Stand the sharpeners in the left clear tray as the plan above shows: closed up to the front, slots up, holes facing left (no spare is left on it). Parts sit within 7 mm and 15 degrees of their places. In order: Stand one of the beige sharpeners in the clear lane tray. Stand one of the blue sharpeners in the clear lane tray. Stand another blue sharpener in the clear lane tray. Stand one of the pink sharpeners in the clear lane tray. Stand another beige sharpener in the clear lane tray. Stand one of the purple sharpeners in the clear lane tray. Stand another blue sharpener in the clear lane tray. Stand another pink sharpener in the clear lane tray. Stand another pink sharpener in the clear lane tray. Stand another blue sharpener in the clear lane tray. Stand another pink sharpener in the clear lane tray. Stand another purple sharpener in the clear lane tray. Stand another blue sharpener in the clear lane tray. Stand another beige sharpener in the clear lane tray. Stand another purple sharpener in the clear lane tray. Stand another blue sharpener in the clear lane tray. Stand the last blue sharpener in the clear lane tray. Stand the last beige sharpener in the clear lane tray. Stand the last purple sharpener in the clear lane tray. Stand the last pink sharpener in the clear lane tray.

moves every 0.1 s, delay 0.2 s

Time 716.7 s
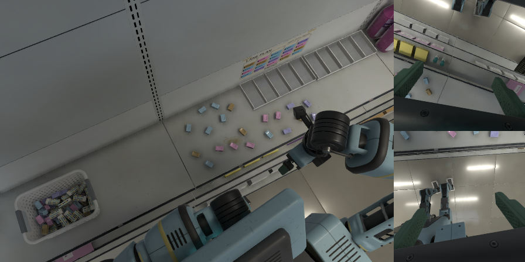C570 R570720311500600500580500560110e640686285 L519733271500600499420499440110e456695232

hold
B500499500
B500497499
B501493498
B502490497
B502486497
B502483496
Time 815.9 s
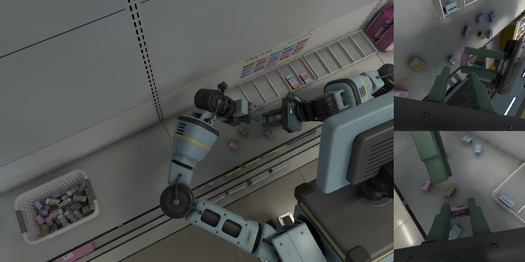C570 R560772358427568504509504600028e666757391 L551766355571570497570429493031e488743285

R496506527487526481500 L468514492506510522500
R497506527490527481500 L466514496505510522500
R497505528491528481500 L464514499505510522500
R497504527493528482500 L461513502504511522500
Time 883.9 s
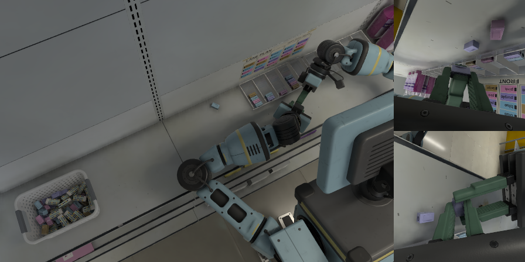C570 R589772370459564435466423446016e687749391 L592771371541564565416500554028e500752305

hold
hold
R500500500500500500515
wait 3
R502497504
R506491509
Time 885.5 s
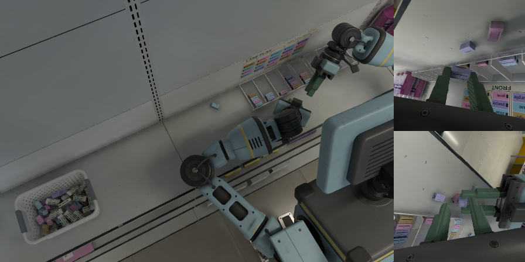C570 R600764381462573444493437423031e692745391 L591772376535572560410508542028e504749309

R523505508531460513500 L490506525478472502500
R522504508529459510500 L490506525480472503500
R522505507528458507500 L490507525482471504500
R523504508528456505500 L490505524484471506500
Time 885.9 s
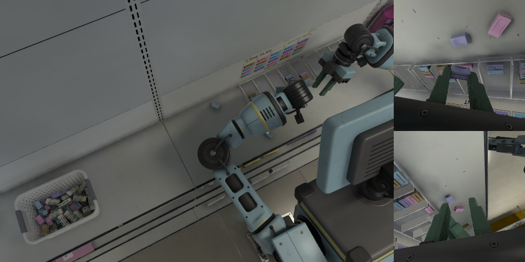C570 R610766385470588464550482415031e698743389 L587775387515590541401515501028e517742321

R523504508527455502500e513495496 L492503519487477506500
R523504508525455499500 L495502511492485504500
R523503508523455496500 L497500505497493502500
R522503508522454493500e512495496 L498500502
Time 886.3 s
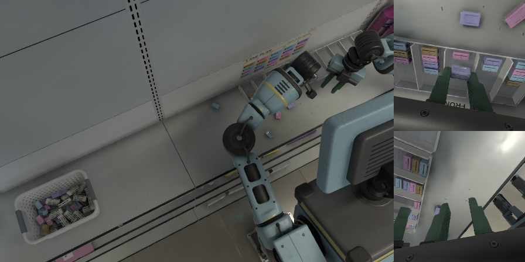C570 R620768388479597486591514462031e703743388 L583777397495598519408503460028e535737330

R520502507520459492500e514487494
R516501506515468493500 L500500500500500500500
R509500504509480495500
R504501501503491497500
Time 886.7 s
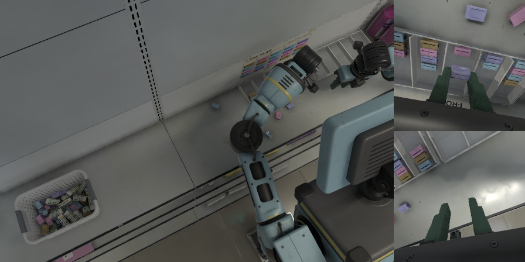C570 R629769391489599509595507530031e708740386 L582778398492598516411500454028e538737331

hold
R500500500
L500500500
L500502500
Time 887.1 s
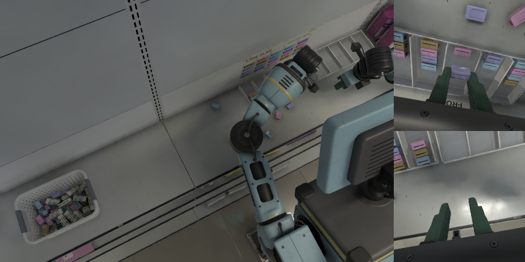C570 R631769392492599515588500547031e710739385 L582778398492598516411500454028e538736331

L500506501
L500511500
L501516499
L501518499
L501517499
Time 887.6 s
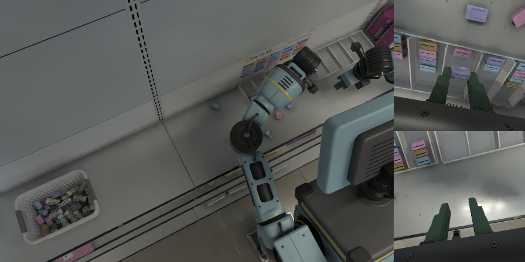C570 R631769392492599515588500547031e710739385 L583780398492598515411500454028e538738331

L501513499
L501508499
L501504499
hold
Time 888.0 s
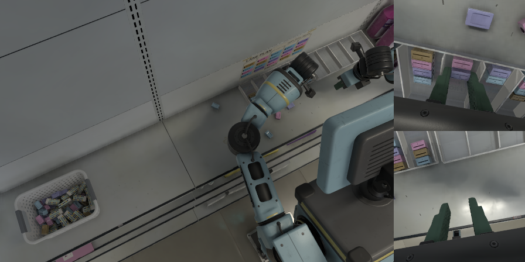C570 R631769392492599515588500547031e710739385 L583787397492598516411500454028e537741331

hold
hold
L500500500500500500500
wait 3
L500500500500500500510
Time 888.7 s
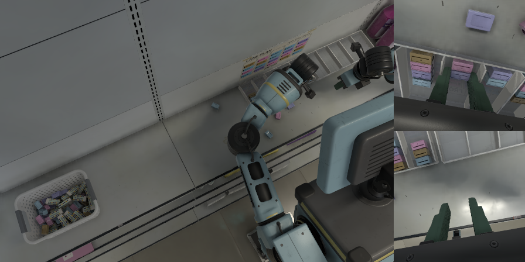C570 R632769392492599515588500547031e710739385 L583787397492598516411500454028e537742331

L500500500500500500503
hold
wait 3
R500500500500500500513 L500494500
L500487500
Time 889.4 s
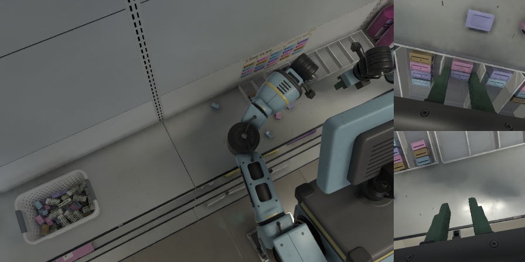C570 R631769392492599515588500547031e710739385 L583787397492598516411500454031e537742331

L501477499
L500472499500499500500
L495475498501492500500
L489484497503482500500
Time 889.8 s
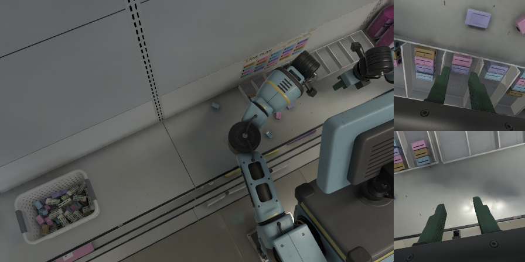C570 R631769392492599515588500547044e710739385 L583782397492598516411500454031e537739331

L480493494506468500500
L474499492509456500500
L470502491512450500500
L470502491514449499500
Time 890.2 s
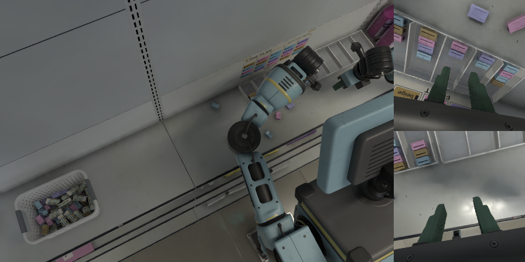C570 R632769392492599515588500547044e710739385 L579774396487598518426503433031e535734329

L470502491516450498500e481496490
L470502490517450498500e482493489
L470501490519451498500e483494489
L471502490520452497500e484491488
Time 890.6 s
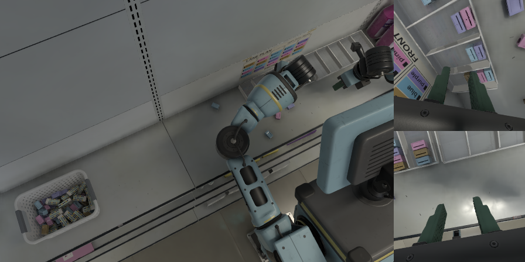C570 R632769392492599515588500547044e710739385 L566775392474594522490521403031e526734325

L470502491522453496500e484493488
L470501491524453496500e485494488
L470502490526454496500e486493488
L471501490528455496500
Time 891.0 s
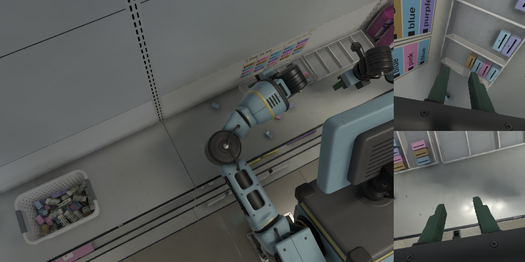C570 R632769392492599515588500547044e710739385 L553776388460588526555545430031e519731320

L471502490529456495500
L471501491530458494500e486500488
L470501491532459494500e486498487
L470500490534460494500e486505488
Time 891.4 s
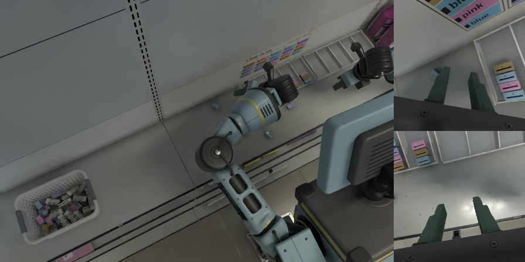C570 R632769392492599515588500547044e710739385 L540777384447580529583555499031e513731315

L471502490535461494500e485511488
L472500491535463494500e488502488
L477502492529471495500e493492490
L484499494521480497500e496488492
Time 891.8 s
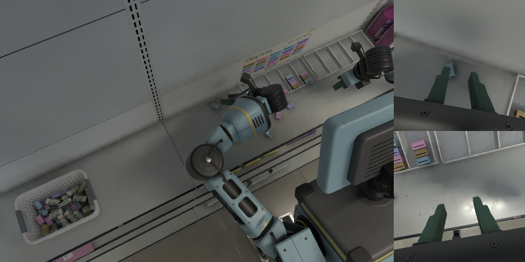C570 R631769392492599515588500547044e710739385 L527777380437571532567529568031e506732310

L492499497511489498500
hold
hold
L500500500500500500500
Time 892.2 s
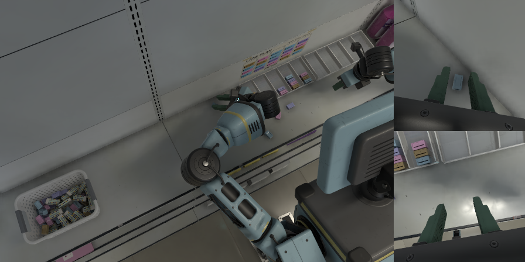C570 R632769392492599515588500547044e710739385 L520778378430564532542500591031e504729306

hold
L501501500
L503505500500501500500
L505511501
L504516501500501500500
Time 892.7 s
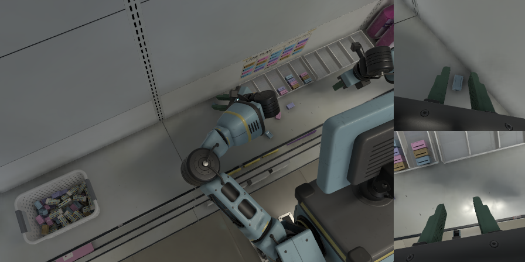C570 R631769392492599515588500547044e710739385 L520778378430564532541500591031e504730306

L503518501
L501517500
L500512500
L500506500
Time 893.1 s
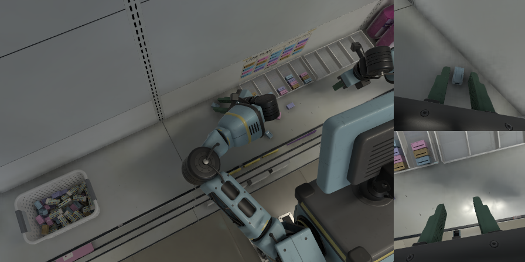C570 R631769392492599515588500547044e710739385 L522784378431564533542500591031e504733308

hold
hold
L500500500500500500482
hold
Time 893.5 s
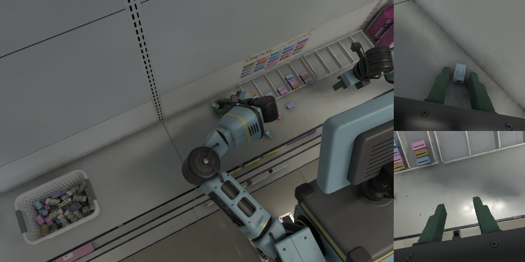C570 R631769392492599515588500547044e710739385 L522787378431564533542500591031e504735308

hold
hold
L500499500
L500493500500500500496
L500486497
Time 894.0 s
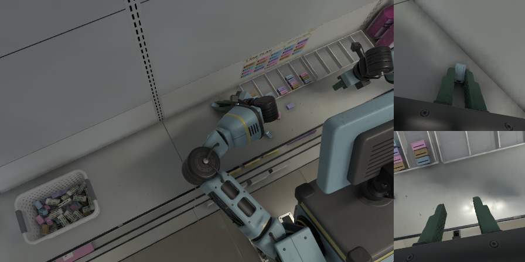C570 R631769392492599515588500547044e710739385 L522787378431564533542500591016e504735308

L499482486e495485490
L497483474e491476482
L495490464e489474478
Re500499500 L495499460500499500500e489480477
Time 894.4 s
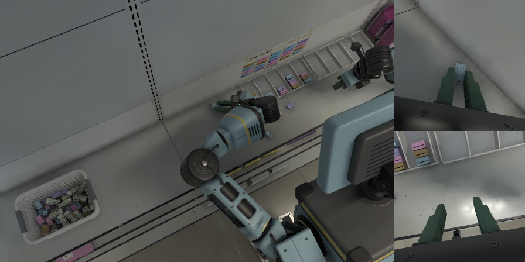C570 R632769392492599515588500547044e710739385 L521781374431564533543499591016e503731306

L496505472e493490485
L498512487499499500500e497504497
L500515498e499508503
L500516500
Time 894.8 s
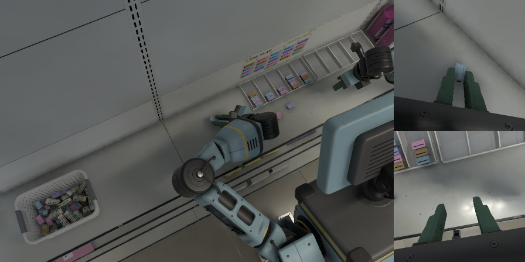C570 R631769392492599515588500547044e710739385 L519781361430564533542499591016e499723298

L500512500
L500507500
hold
hold
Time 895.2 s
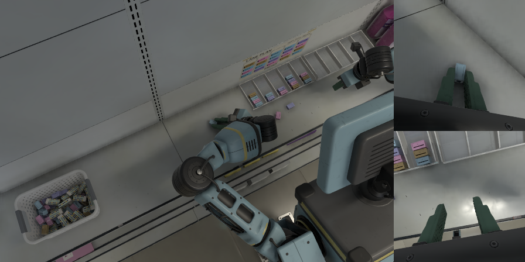C570 R631769392492599515588500547044e710738385 L519786360430564532542500591016e499726299

L500501500500500500515
hold
hold
hold
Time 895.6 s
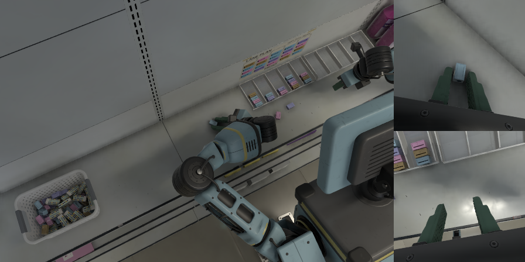C570 R632769392492599515588500547044e710738385 L519787360430564532542500591030e499727299

R498500499500499501500 L500498500
R487500493501494504500 L500492500
R473500485501488507500 L500485500500500499500
R457499476502480512500 L500481500498500496500
R445498470504474516500 L499481500497500492500
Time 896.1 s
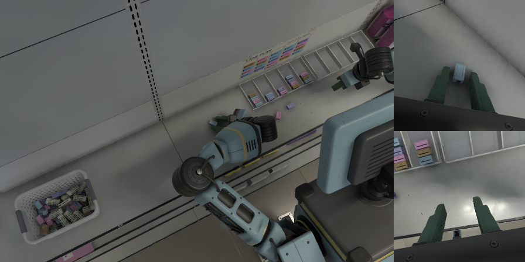C570 R629769391489598515587502550044e709739385 L519786361430564532542500591031e499726299

R440498467506472517500 L498489501494500486500
R439498466507472518500 L498498501492500481500
R439498466509473518500e468510507 L497502501491500479500e491502485
R439497466511474519500 L498502500490501478500
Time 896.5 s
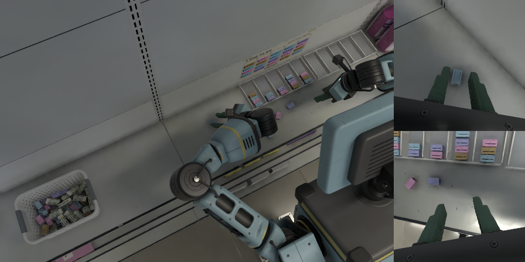C570 R608768379464593513563514577044e699742389 L519779361438573528541500591031e497724294

R439496466513475520500 L499500500490501478500
R442496467514477519500 L499501500491500478500
R452497473512482516500 L499501500491500478500
R465498481509487512500 L499500500491500478500
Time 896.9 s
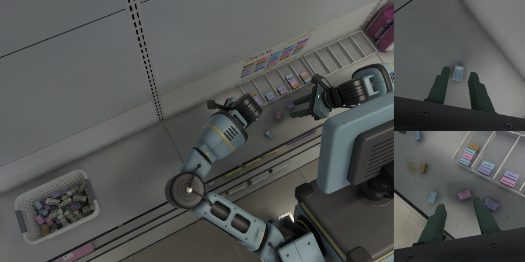C570 R582767365437578507525512596044e684747392 L518779361465592516542500591031e493725289

R482499491505493507500 L500499500492500482500
R495499497502498503500 L500500500495500488500
R500500500 L501500500497500494500
L500500500499500498500
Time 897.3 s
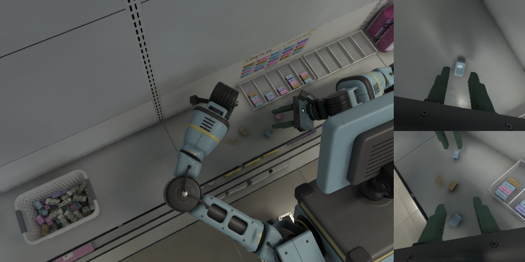C570 R567766356424565502504501600044e673752392 L518779361494600503541500591031e492729288

hold
hold
L500506500
L500511500
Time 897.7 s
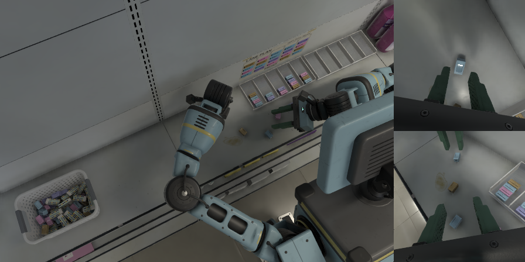C570 R567766356423564503504500600044e673752392 L518779361500600500541500591031e492730288

L500517501
L500519501
L500517500
L500511500
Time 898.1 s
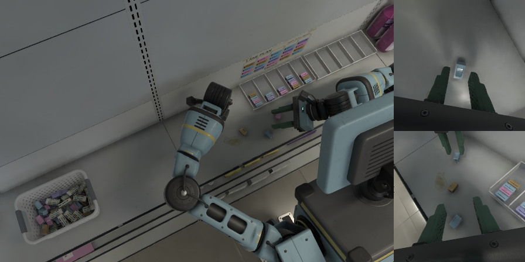C570 R567766356423564503504500600044e673752392 L518785361500600500541500591031e491732288

L500505500500499500500
hold
hold
L500500500500500500482
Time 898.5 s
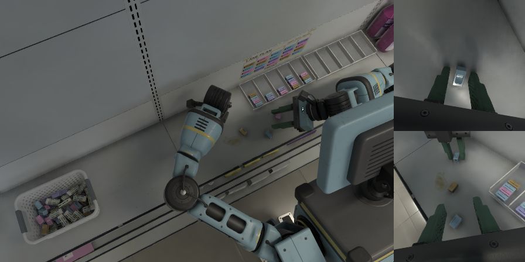C570 R567766356423564503504500600044e673752392 L518789361500600500541500591031e491734288

hold
hold
hold
L500499500
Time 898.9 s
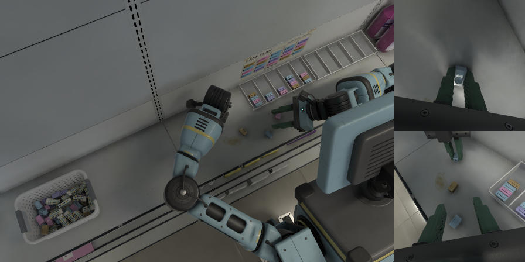C570 R567766356423564503504500600044e673752392 L518788361500600500541500591016e491734288

L500493500500500500496
L501485500500501500500
L505478498500503498500e501490498
L512477495500507494500e500489495
L525482491501516489500
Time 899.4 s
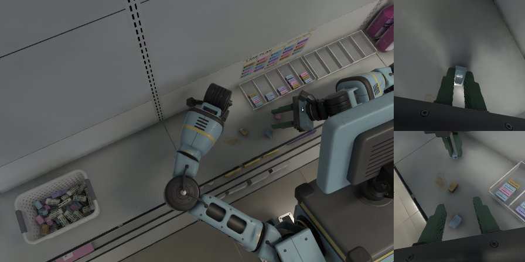C570 R567766356423564503504500600044e673752392 L518784361500600500542500591016e491733288

R500500500 L538491487503523483500
L543496486504527480500
L543496489506529479500
L543496493509528478500
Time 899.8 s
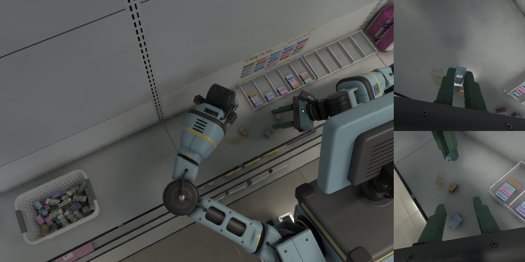C570 R567766356423564503504500600044e673752391 L531778356519598500562488577016e490732286

L541497496511527478500
L538496499513526478500
L536495502515525478500
R499501500 L534495505517523479500
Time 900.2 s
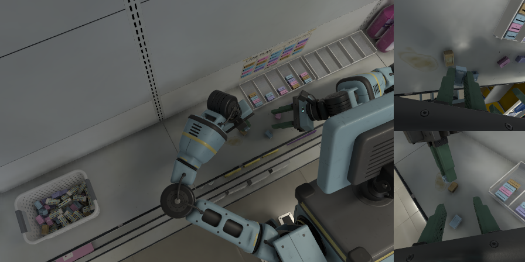C570 R567766356423564503504500600044e673752391 L548776353549587499579456543016e489740285

R496503500 L530495508517521480500
R490508501 L521496507514515485500
R485512501 L512498505509509490500
R486512500 L505499502
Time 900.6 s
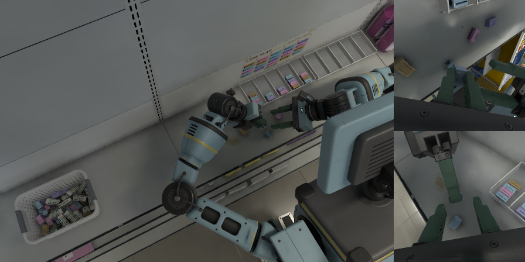C570 R565767356423564503504500600044e673752391 L562774356573569497569428505016e490750288

R489510500 L502500501501501499500
R494505500
L500500500
hold
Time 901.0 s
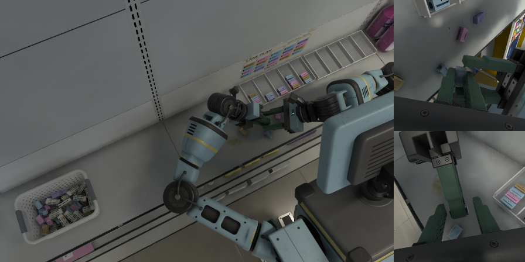C570 R560771356423564503504500600044e668755391 L564773356576564497564423497016e491753289

hold
R500500500500500500481
hold
hold
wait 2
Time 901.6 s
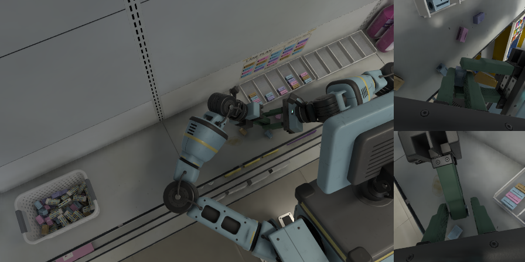C570 R560771356423564502504501600030e668755391 L564773356576565497564424497016e491753289

hold
R501500501501500500495
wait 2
R500500501
hold
L499500499500500500515
hold
L500500500
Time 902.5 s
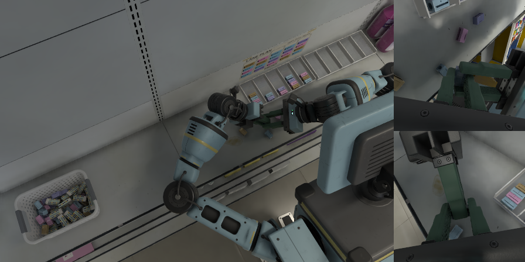C570 R560771356423564502503500600027e668755391 L564773357576565497564424497016e491753289

hold
L496497500
L489491500
L482484500501501500500
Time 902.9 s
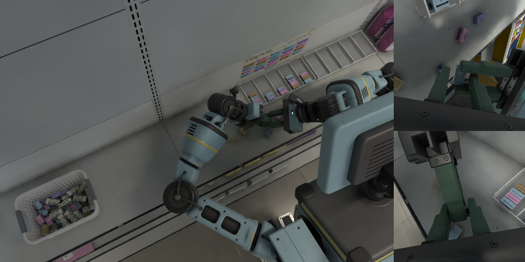C570 R560771356423564503504500600027e668755391 L564773356576565497564424497031e490753289

R500500500499501499500 L475479500502503501500
R503501507497504496500 L479483499509510505500e499487499
R507503519493509492500 L492494497520520510500e501490503
R512505531489516487500 L504505496528529514500e503495507
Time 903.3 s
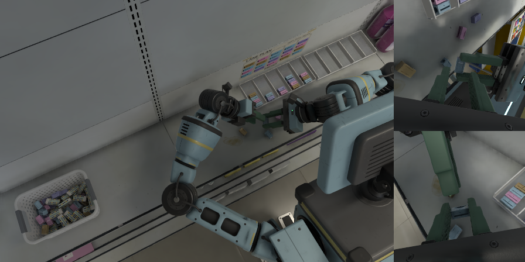C570 R560771357424565503505501600027e668755391 L556766357575566497565425492031e490751288

R516506539486521482500 L510511496531535516500e505497510
R518506543486525480500 L511512496530539517500
R519506544487527480500 L511512496528541517500
R519506545489529480500 L511512496525543517500
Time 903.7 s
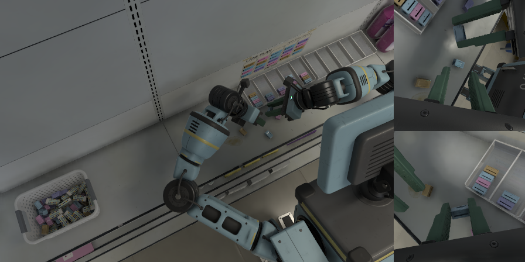C570 R566774371441580508531514594027e669751391 L557768355559581497561453437031e491748290

R519505545492529481500 L511511495522544517500
R519505543494529482500 L511511495519546517500
R518505540496528483500 L511511496516547518500e513493520
R514502531498522486500 L511510496512548518500e514490520
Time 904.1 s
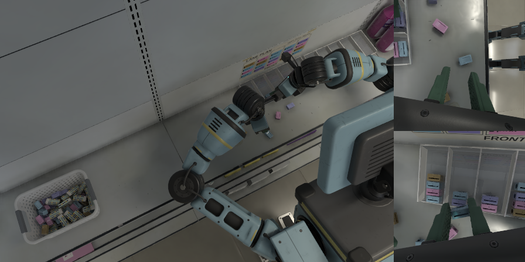C570 R574777390471595513571512570027e665744391 L562773353536593498513493401031e495747297

R508502518500512492500 L511510495509549518500e515491520
R503500508501505497500 L510508496506544515500e514483516
L507507497503534512500e511482511
L504503498502521508500
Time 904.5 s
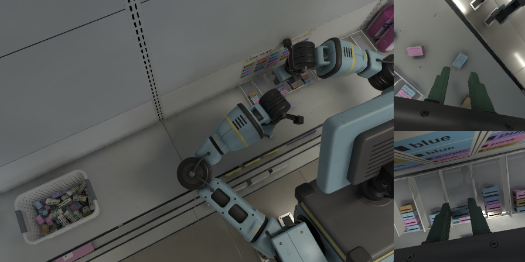C570 R579778401491598515588500548027e659740389 L566778351510600499444505417031e501744305

L502502499501509503500
hold
hold
hold
